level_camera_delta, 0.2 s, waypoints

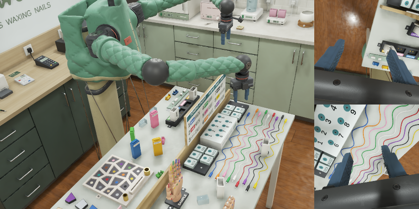R 366 1002 1439, 1 100 -7, 97 1 25, 51. L 353 849 1869, 0 100 0, -52 0 -85, 75. Base. Camera 1246, -5 57 82, 100 9 0

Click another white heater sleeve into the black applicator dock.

R545548421503530499500 L500500500500500499500 B500500500
